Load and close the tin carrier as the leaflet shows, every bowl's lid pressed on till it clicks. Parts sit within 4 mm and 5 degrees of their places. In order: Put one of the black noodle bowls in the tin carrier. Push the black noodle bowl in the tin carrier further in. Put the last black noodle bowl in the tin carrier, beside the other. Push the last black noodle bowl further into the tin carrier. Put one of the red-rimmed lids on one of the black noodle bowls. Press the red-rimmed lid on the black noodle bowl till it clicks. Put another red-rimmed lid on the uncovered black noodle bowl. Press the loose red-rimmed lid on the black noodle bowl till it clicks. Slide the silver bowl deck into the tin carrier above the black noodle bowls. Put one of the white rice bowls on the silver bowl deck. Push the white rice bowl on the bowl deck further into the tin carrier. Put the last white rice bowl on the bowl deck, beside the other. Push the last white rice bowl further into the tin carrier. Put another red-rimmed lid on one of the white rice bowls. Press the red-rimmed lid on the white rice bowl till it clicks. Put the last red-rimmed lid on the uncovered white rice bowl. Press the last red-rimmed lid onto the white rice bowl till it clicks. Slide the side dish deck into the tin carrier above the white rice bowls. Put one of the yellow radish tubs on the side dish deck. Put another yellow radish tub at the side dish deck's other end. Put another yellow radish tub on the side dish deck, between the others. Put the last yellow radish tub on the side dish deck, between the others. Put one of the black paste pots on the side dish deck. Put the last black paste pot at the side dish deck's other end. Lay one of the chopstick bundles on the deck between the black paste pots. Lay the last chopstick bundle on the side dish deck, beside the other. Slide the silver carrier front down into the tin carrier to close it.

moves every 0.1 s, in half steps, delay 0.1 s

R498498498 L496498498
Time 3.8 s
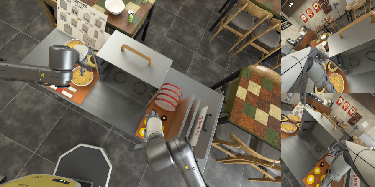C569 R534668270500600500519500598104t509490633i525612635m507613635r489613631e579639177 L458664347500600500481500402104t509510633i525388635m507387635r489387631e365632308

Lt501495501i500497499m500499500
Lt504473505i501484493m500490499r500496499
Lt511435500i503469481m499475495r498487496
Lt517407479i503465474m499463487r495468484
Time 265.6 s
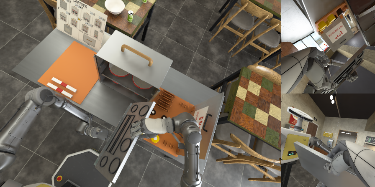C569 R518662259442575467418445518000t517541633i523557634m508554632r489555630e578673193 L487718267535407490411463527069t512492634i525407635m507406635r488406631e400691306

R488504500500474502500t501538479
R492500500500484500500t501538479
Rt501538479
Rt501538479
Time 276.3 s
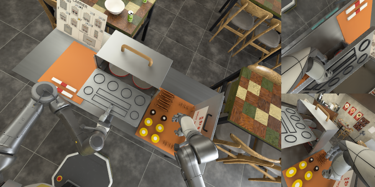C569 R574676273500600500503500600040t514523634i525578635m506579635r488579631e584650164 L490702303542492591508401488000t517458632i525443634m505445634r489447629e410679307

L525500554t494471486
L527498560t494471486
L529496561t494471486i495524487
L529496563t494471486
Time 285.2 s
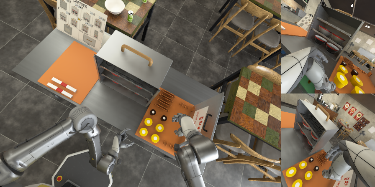C569 R574676273500600500503500600040t514523634i525578635m506579635r488579631e584650164 L524747263584543533533506406050t511494634i516404636m506453580r489457571e458673278

hold
hold
hold
B501498501
B507490504
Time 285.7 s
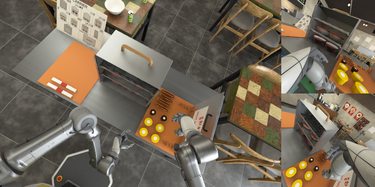C569 R574676273500600500503500600040t514523634i525578635m506579635r488579631e584650164 L524748262583546532532508405049t511494634i516404636m506453580r489457571e458675277

B517478508
B524468511
B525466512
B520473510
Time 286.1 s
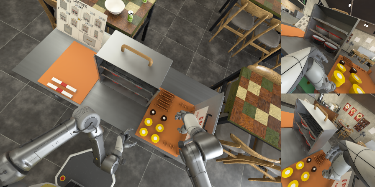C569 R580675278500600500501500600040t514523634i525578635m506579635r488579631e594650169 L531747265583545533534508406049t511494634i516404636m506453580r489457571e466675279

B511486505
hold
L482490496502500498500
hold
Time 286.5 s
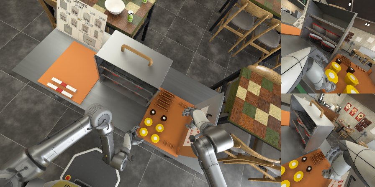C569 R589676282499600500499500600040t514523634i525578635m506579635r488579631e603650173 L539748268582546535535508407049t511494634i516404636m506453580r489457571e472674282

hold
L510504502
hold
hold
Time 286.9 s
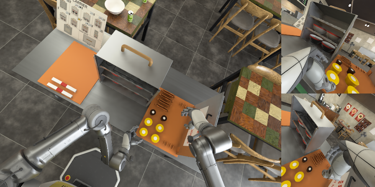C569 R588676282500600500499500600040t514523634i525578635m506579635r488579631e603650173 L539748268582546535535508407049t511494634i516404636m506453580r489457571e473675281

hold
hold
hold
hold
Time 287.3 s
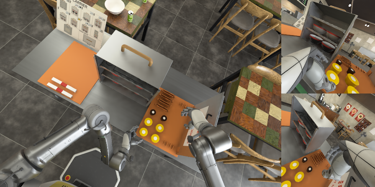C569 R587676282500600500499500600040t514523634i525578635m506579635r488579631e603650173 L538747268582545535535508407049t511494634i516404636m506453580r489457571e473675281

hold
hold
hold
hold
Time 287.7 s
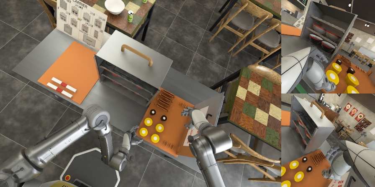C569 R588676282500600500499500600040t514523634i525578635m506579635r488579631e603650173 L539748268582546535535508407049t511494634i516404636m506453580r489457571e473675281

L502506500t500499500i500501500e496510502
L508516502t501497500i500503500e492530500
L512526502e488544500
L514532502t500499500i500501500e486550498
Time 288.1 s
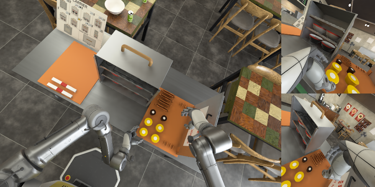C569 R588676282500600500499500600040t514523634i525578635m506579635r488579631e603650173 L540749269582546535535509407048t511493634i516406636m506453580r489457571e472677281

L516534504t500492500i500508500m500500498r500500498e484556496
L514528504t500499500i500501500m500500499r501500500e482552496
L510520504t500493500i500506500r500500499e484542498
L506512504t500502500i500497500m500500501r500500501e488530498
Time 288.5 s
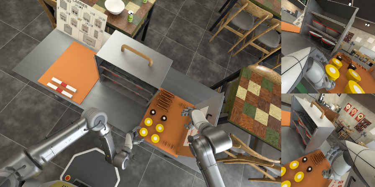C569 R588676282500600500499500600040t514523634i525578635m506579635r488579631e603650173 L543756270582546535536509407040t512488634i516411636m506453579r489457570e469688281

L502506502
hold
Lt500502500
hold
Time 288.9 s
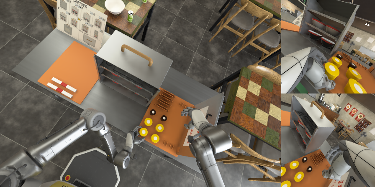C569 R588676282500600500499500600040t514523634i525578635m506579635r488579631e603650173 L545758270582546535535508407043t512490634i516409636m506453580r489457571e467691281

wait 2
Lt501497500i500504500
Lt501493500i500507500
Lt502491500i500510500
Lt502491500i500511500
Lt500502500i500501500
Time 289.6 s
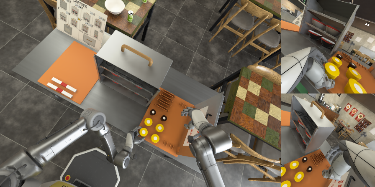C569 R588676282500600500499500600040t514523634i525578635m506579635r488579631e603650173 L544758270582545535535508407034t513484634i516415636m506453580r489457571e467691281

Lt500495499i501508498m500500499r500500499
Lt501486498i502516497m500500496r500500497
Lt501479497i502521496
Lt501480496m500500497r500500497
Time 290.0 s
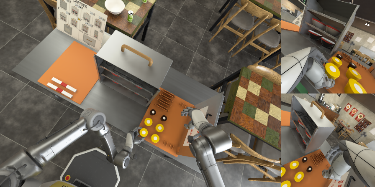C569 R588676282500600500499500600040t514523634i525578635m506579635r488579631e603650173 L544758270582545535535508407033t513484634i517418635m507453579r489457570e467691281

Lt502477496i502522496m500500497r500500497
Lt502477496i502522495m500500497r500500497e496510500
L498492500t501477496m500500497r500499497
L498476500t501477496m500500497r500499497e494498508
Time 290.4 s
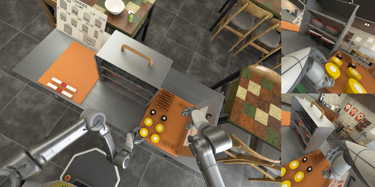C569 R588676282500600500499500600040t514523634i525578635m506579635r488579631e603650173 L545758270582546535535509407031t513483634i516419636m507453574r489457566e467692281

L498458502t502477496m500500497r500499497
L494442508500498500500t502477496m500500497r500499497
L488428522t502477496m500500497
L483424542500494498500t502477496m500499498r500499498
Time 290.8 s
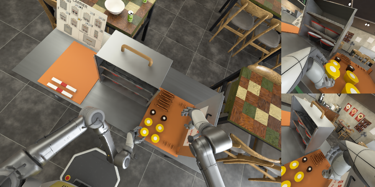C569 R588676282500600500499500600040t514523634i525578635m506579635r488579631e603650173 L544751271582546535536508407031t513484634i516419635m507453570r489455562e465688284

L477422560502492498500t501477496m500499498r500498499
L473422570502492500500t501477496
L471422575500492500500t501477496
L471422575500492498500t501477496e465404539
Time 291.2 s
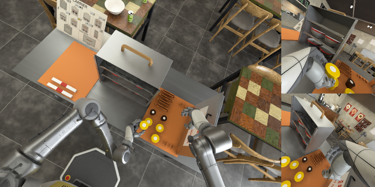C569 R588676282500600500499500600040t514523634i525578635m506579635r488579631e603650173 L540735282580546539540509409032t513484634i516419635m507452568r489453560e459676293

L471422577500492498500t501477495e482370522
L471418575502494500500t501477495e476372516
L471418575500494500500t501477496e456400521
L469420575500494500500t501477496
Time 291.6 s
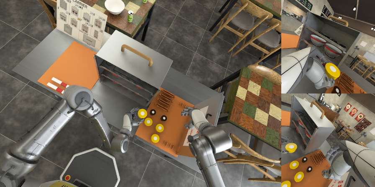C569 R588676282500600500499500600040t514523634i525578635m506579635r488579631e603650172 L535719298578545543544508411032t513483634i516419635m507452568r489453560e453653299

L469420577t501477496
L469420575500496502500t501477496
L471422577500494500500t501477496
L475436578t501477496
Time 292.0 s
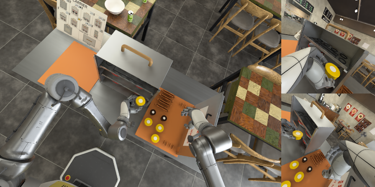C569 R588676282500600500499500600040t514523634i525578635m506579635r488579631e603650172 L529703314577545545547508412032t513483634i516419635m507452568r489453560e440638303

L479454580502496500500t501477496
L485474568t501477496
L491490548500498500500t501477496
L495498528t501477496
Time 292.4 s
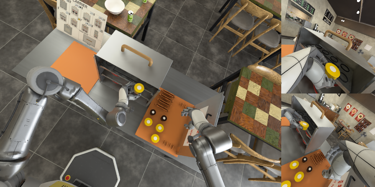C569 R588676282500600500499500600040t514523634i525578635m506579635r488579631e603650172 L525693330576545547549509413032t513483634i516419635m507452567r489453560e429630305

Lt501477496
L498498500t501477496
L498498498t501477496
Lt501477496
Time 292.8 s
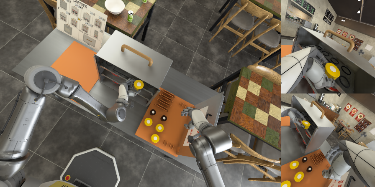C569 R588676282500600500499500600040t514523634i525578635m506579635r488579631e603650172 L525693334575545548549509413032t513483634i516419635m507452567r489453560e428630305

Lt501477496
L498498502t501477496
L510500514t501477496
L524500526502500498500t501477496
L539502541t500477496
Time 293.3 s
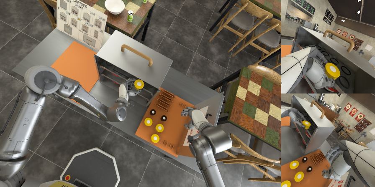C569 R588676282500600500499500600040t514523634i525578635m506579635r488579631e603650172 L526693335575545548550509414032t513483634i516419635m507452567r489453560e429631305

L549502553502502498500t500477496
L553504557502504498500t500477496
L553502557502502496500t500477496
L553504559502502496500t500477496
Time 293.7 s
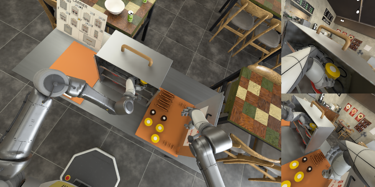C569 R588676282500600500499500600040t514523634i525578635m506579635r488579631e603650172 L536695345576544547549509413032t513484634i516419635m507452567r489453560e435635305

L553502557504502496500t500477496
L547502551504502498500t500477496
L541502545502502498500t500477496
L531500535t500477496
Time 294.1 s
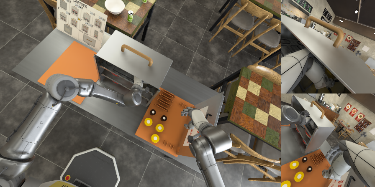C569 R588676282500600500499500600040t514523634i525578635m506579635r488579631e603650172 L548696357578542547548510413032t513484634i516419635m507452567r489453560e443642303

L520500524t500477496
L512504516t500477496
L508506510t500477496
L502506506t500477496
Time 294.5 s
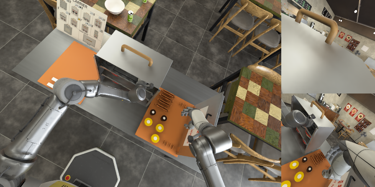C569 R588676282500600500499500600040t514523634i525578635m506579635r488579631e603650172 L553697363578541547547509412032t513484634i516419635m507452567r489453560e447646301

L500506502t500477496
Lt500477496
Lt500477496
Lt500477496
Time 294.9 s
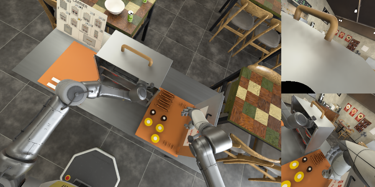C569 R588676282500600500499500600040t514523634i525578635m506579635r488579631e603650172 L554699365578541547547510412032t513484634i516419635m507452567r489453560e448648301

L496498498t500477496
Lt500484497i502515497
Lt500495500i501505500
Lt500501500i500499500
hold
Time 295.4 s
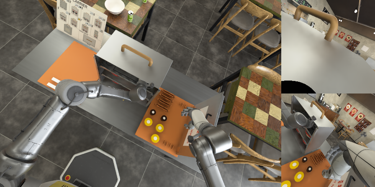C569 R588676282500600500499500600040t514523634i525578635m506579635r488579631e603650172 L554699364578541547547510412033t513484634i516419636m507452567r489453560e448648301

hold
Lt500501500i500499500
Lt500503500i500497500
Lt499505500i500493500m500501504r500502503
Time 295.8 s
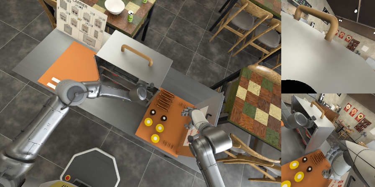C569 R588676282500600500499500600040t514523634i525578635m506579635r488579631e603650172 L554699364578541547547509412035t513486634i516417636m507452567r489453560e448648301

Lt499503500m500502507r500501505
Lt500499500i500497500m500501509r500501506
Lt500498500m500500507r500501506
Lm500500505r500501505
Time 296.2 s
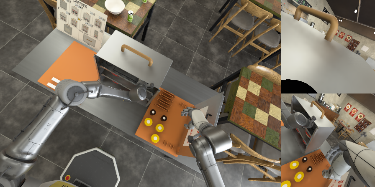C569 R588676282500600500499500600040t514523634i525578635m506579635r488579631e603650172 L554699364578541547547510412041t512489634i516410636m507453574r489454565e448648301

L494496496m500500503r500502504
L488496490
L482494484
L474492474
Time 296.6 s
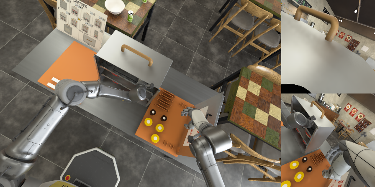C569 R588676282500600500499500600040t514523634i525578635m506579635r488579631e603650172 L554699364578541547547509412040t512488634i516410636m507453580r489457571e448647301

L461490465
L449488453
L437488443
L429488433
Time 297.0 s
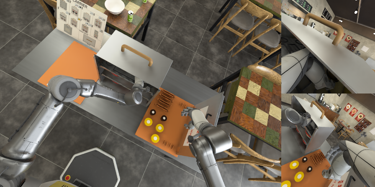C569 R588676282500600500499500600040t514523634i525578635m506579635r488579631e603650172 L547697357578541547547510412040t512488634i516410636m507453580r489457571e442642303

L425486427
L425486427
L433486435
L449490451
